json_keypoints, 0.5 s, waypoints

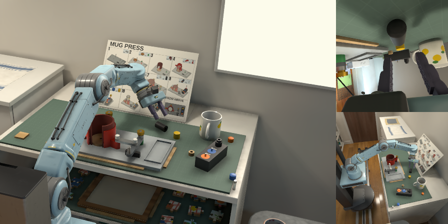R 677 -152 932, -34 -63 -69, 88 -48 1, 37. Base. Camera -823 -572 1762, 86 22 -46, 27 -96 5
{"arm": {"points": [717.5, -75.9, 1015.1, 651.3, -138.3, 931.7, 701.8, -165.8, 932.1]}, "base": [0.0, 0.0, 0.000]}

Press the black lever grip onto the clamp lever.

{"arm": {"points": [725.9, -62.8, 993.4, 652.6, -134.3, 924.5, 702.9, -162.1, 923.8]}}
